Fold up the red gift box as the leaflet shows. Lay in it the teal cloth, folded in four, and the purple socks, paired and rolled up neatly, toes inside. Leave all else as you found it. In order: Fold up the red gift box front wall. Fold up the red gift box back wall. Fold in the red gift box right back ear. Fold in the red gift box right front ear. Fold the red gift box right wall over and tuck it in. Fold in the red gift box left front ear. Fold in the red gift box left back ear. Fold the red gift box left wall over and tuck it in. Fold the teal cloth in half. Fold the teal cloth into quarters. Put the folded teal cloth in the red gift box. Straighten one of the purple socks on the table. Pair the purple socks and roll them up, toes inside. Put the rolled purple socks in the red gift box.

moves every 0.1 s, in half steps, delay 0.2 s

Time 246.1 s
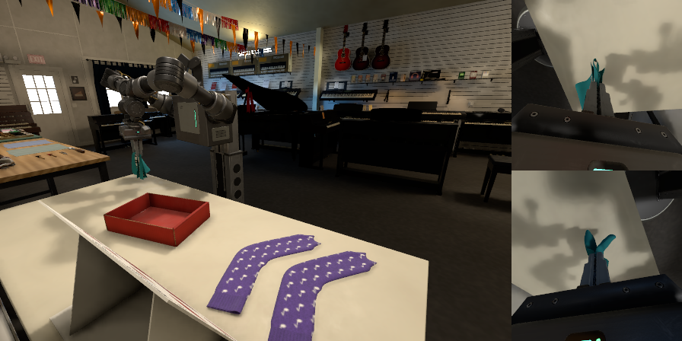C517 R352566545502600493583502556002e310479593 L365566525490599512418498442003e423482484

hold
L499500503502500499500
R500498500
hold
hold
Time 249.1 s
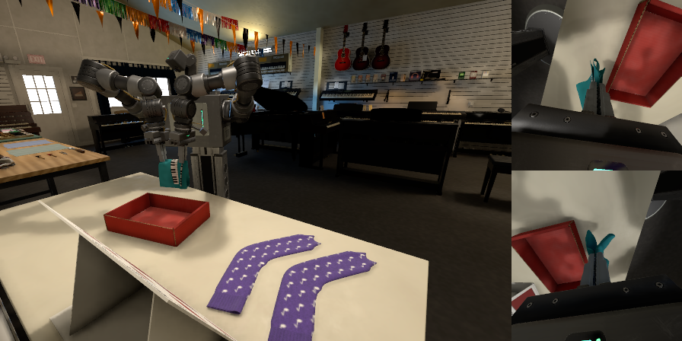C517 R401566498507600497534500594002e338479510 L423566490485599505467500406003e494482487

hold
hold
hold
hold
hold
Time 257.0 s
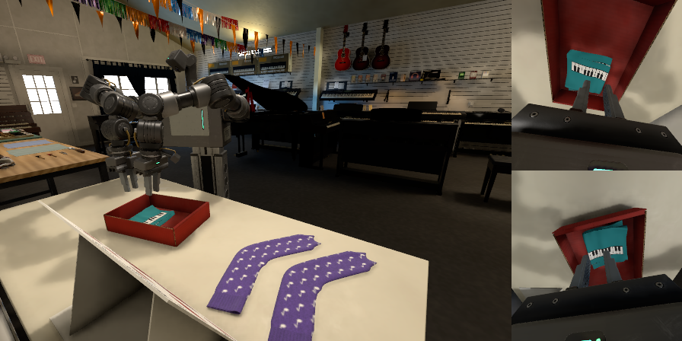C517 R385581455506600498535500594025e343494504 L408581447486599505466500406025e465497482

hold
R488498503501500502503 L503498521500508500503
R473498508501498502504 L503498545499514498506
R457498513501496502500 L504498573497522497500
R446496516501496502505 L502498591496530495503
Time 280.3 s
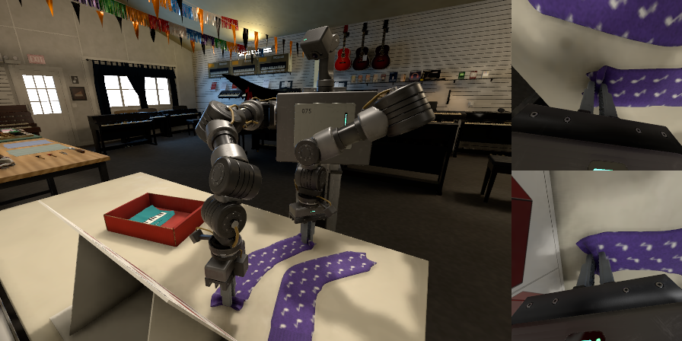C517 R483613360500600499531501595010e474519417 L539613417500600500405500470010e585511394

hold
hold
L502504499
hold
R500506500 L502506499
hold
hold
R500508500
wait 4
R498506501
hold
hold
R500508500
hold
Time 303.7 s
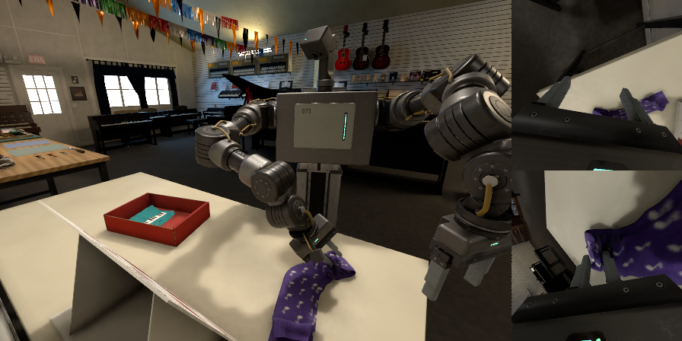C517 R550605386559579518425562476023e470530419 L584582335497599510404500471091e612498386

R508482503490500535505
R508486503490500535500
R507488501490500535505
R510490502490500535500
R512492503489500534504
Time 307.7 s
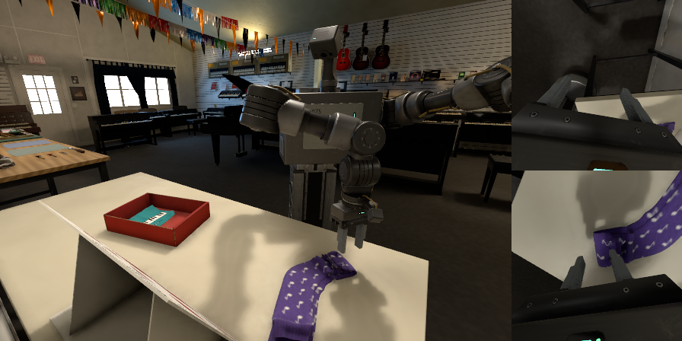C517 R561599387500600500406500466045e505509395 L637582348494599509418500443091e652497403

R460500503501508502500 L493500499 B500500520
R462498504501508502500 L492498497500502500500 B500500519
R464498503500508500500 L492498497 B500500518
R469500503500508500500 L494500496 B500500516
R471500504500506500500e472496502 L492500497 B500500514
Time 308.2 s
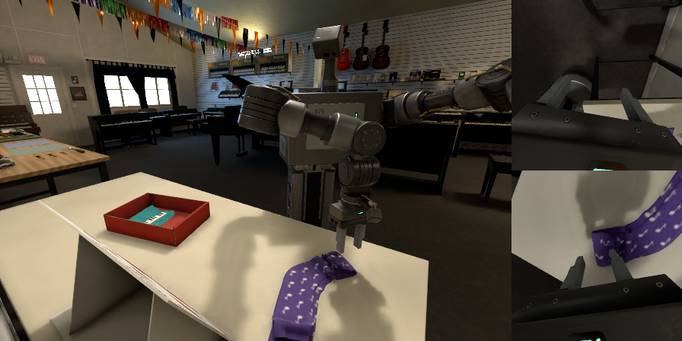C517 R560599387500600500406500467045e504509391 L646582352493599509422500438091e658497409

R473500503500506500500e475492503 L491500495500502500500 B500500512
R475500503500506500500 L489500494 B500500510
R477500504502506499500 L489500494500502500500 B500500507
R481500502 L487498495500502500500 B500500505
R486500502500502500500 L487498495
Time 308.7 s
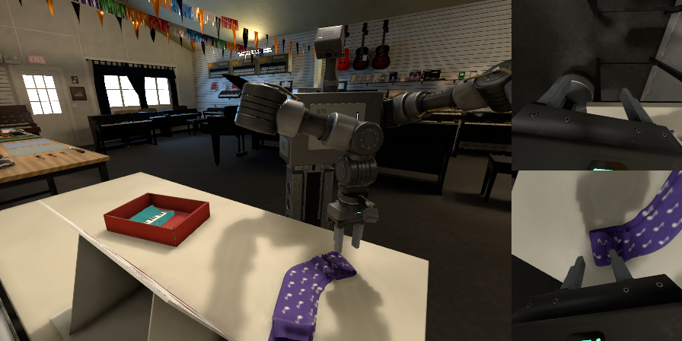C517 R558599387500600500405500468045e502508389 L651582354493599508424500435091e659498412

R489500500 L489500494500502500500
R492500501500502500500 L491500495
R494500501 L492500497500502500500
R496500502500502500500 L495500498
hold
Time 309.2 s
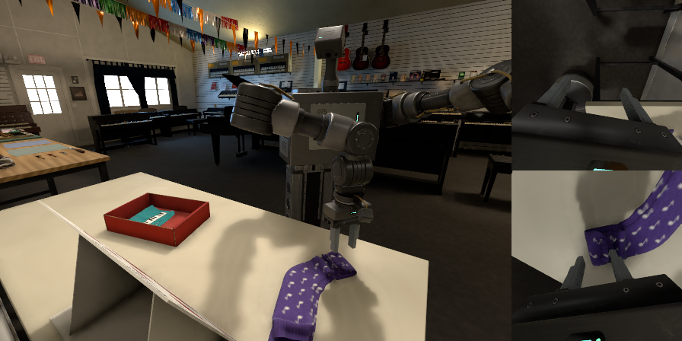C517 R556599388500600500405500469045e500508388 L649582353493599509423500436091e656499411

hold
hold
R503504501499500507495 L484496498498502501500
R504510505496500515489e552486498 L467494495498504501500
R510520507493500523500e586478501 L445490490496508500500
R511526506491500528500e608478506 L431488489494510501500
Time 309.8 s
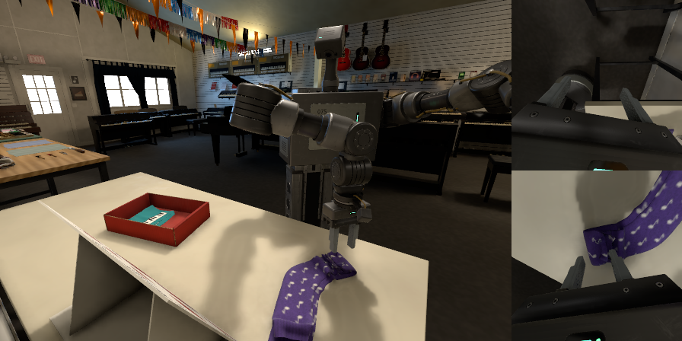C517 R556600388497600499405497470035e504507388 L646582353493599508422500437091e655498411

R510530507490500531500e615484512 L422484487494510501500
R507532506489500529500e608494515 L422484487494510501500
R503532503492500521500e581504514 L420484488494510501500
R503530501495500513497e558508511 L422484487494512501500
R503524501497500508497e539506509 L419486486495512502500
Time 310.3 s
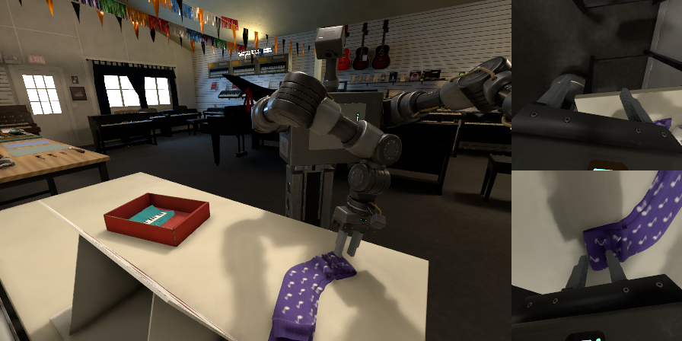C517 R558607389474596491408472471034e530505391 L629579350493600504417497444091e644496410

R501516502e525500506 L421486485495510502500
R498510501500500500497e508498503 L423486489494510501500
R497502499500500500493e500500500 L423486489494510501500
R495500498e497502499 L422486487494512501500
R495500498500500500495 L423486484494510501500
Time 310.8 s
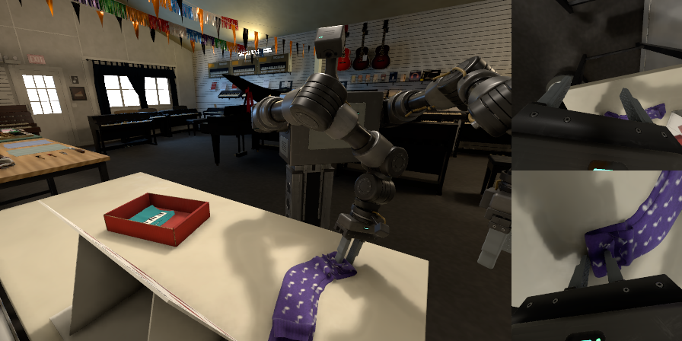C517 R559612389469595490410467472024e535505392 L608575347493600499412493452091e629497410

R495500498 L428486486494510501500
R497498499500500500496 L436488489494508501500
R497498499 L450490492496508502500
R497500499500500500496 L463494495498506501500
R495500498 L480496496498502501500
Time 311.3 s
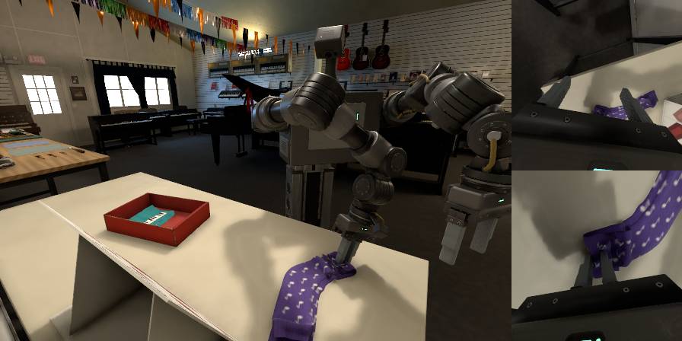C517 R557611389469594490410467472015e534505392 L590572344492600495409491460091e613500412

R495500498500500500494
R496500500500500500494
R497500499
hold
hold
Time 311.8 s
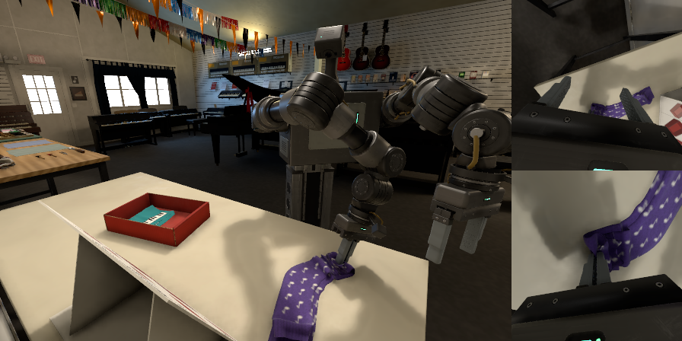C517 R556611389469594490410467472003e533505392 L587571343491599494408490462091e611501413

hold
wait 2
R501498502501500497512
R501494502500500496525
R503484501502500490500
R503474503504500485519
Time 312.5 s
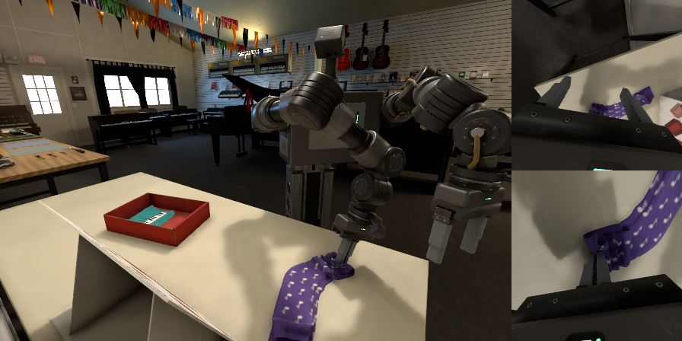C517 R556611389470595490409468472012e532504392 L587571343491599494408490462091e611501413

R498466501507500481500
R493464499508500479506
R485468496507500477500
R481476493505500478500
R482484495505500482500
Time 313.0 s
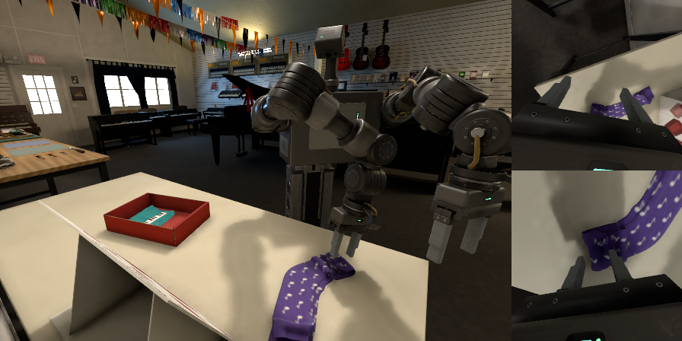C517 R556604389484599495406483471044e516498390 L587571343491599494408490462091e611501413

R485490496506500489500
hold
hold
hold
R497510497498500501497
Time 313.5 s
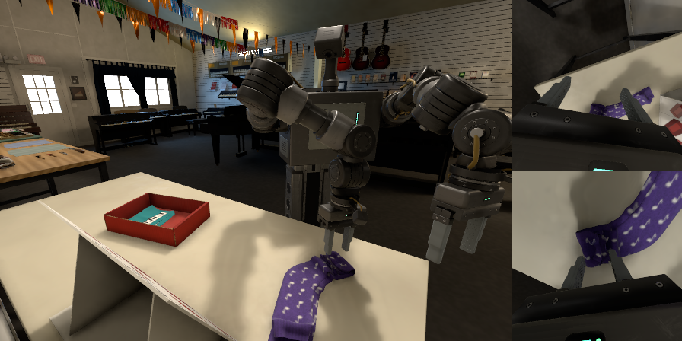C517 R552601387495600498405495470044e505497390 L587571343491599494408490462091e611501413

R492522493499500503500
R492528493
R495530494
R497530497
R500528500
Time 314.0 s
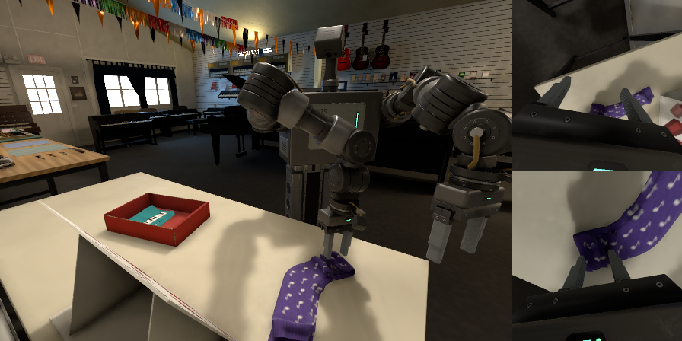C517 R551605386494600498405493470041e506501389 L587571343491599494408490462091e611501413

R500516500
R500506500500500500497
Re503496501
hold
R500500500500500500495
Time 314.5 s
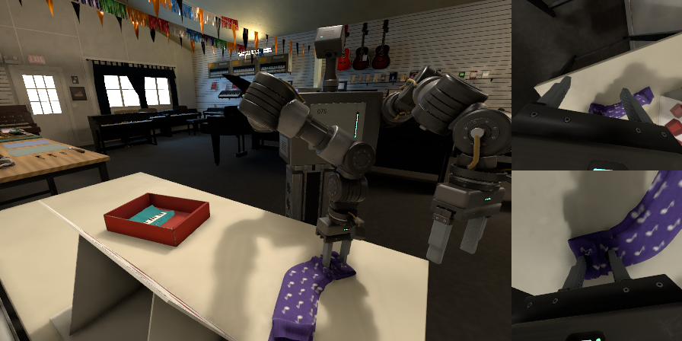C517 R551610386494600498405493470040e506504389 L587571343491599494408490462091e611501413

hold
hold
R500500500498500501494
hold
R501498502500500500500
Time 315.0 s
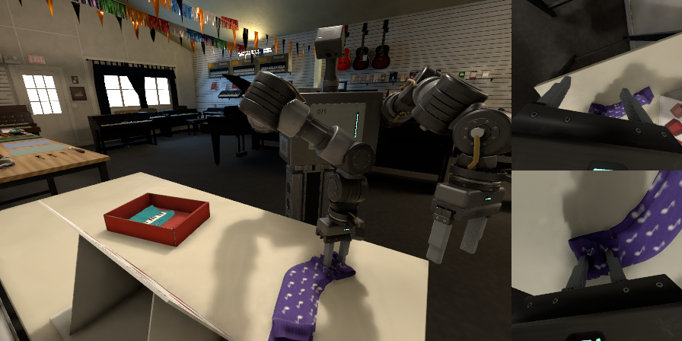C517 R551610386494600498405493470027e507504389 L587571343491599494408490462091e611501413

hold
R500500500500500500494
hold
hold
hold
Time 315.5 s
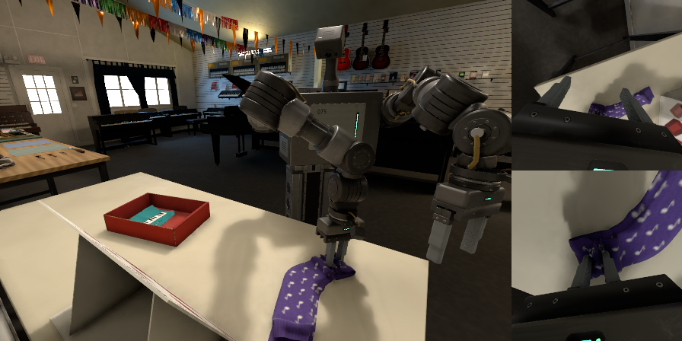C517 R551610386493600498405493470021e507504389 L587571343491599494408490462091e611501413

R500500500500500500494
hold
hold
hold
R500500500500500500485
hold
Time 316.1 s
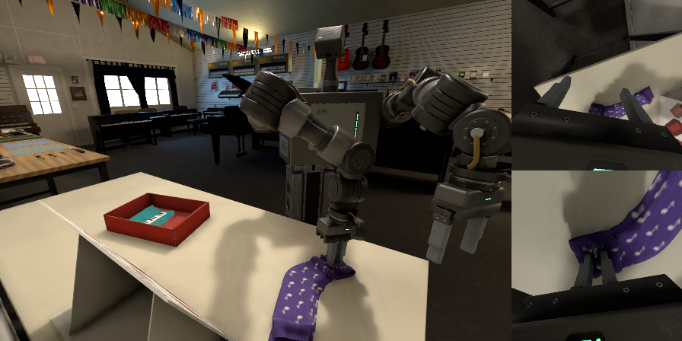C517 R551610386493600498405493470015e507504389 L587571343491599494408490462091e611501413

hold
hold
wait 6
R501488502501500497500 L509498496493504499497
R501476502502500495500 L522494490486510498493
R500460500501500493500 L536488484476516495500
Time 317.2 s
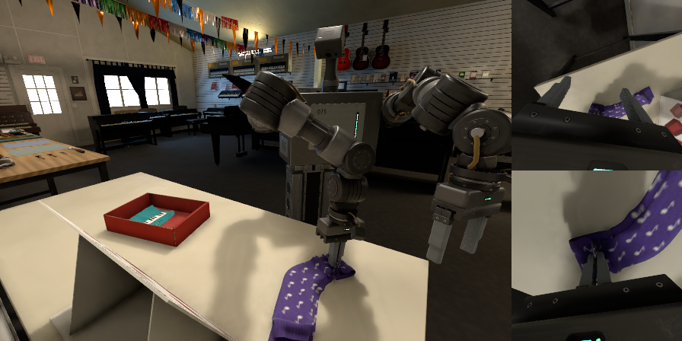C517 R551609386494600498405493470004e506503389 L587571343492599493408490463090e612500412

R500450500503500492500 L542484481472520495496
R500444500503502492500 L545480478467522495500
R501446497502504495500 L541482479467522495496
R499446492501506497500e486460513 L535482480464522494500
R499448487502506499500e493458514 L530484484464522494496
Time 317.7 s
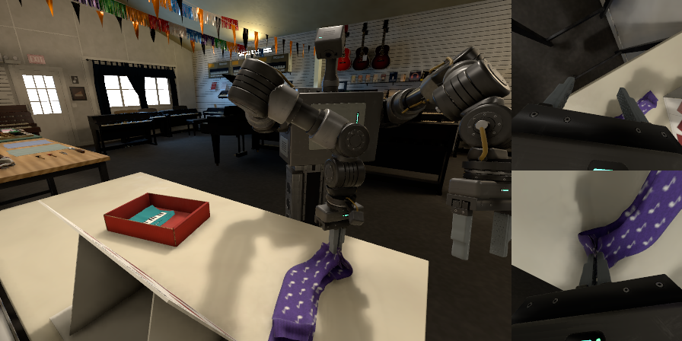C517 R551597386500600499404500471004e499495391 L597567338493595470402487482076e634489412

R499448483500506500500 L526484488467520495500
R498450481500506500500 L521486493469520494500
R499448478500508500500 L514486496470524492500
R498450477500510500500 L508488499474526486497
R499450474500514500500 L507490501478526481500
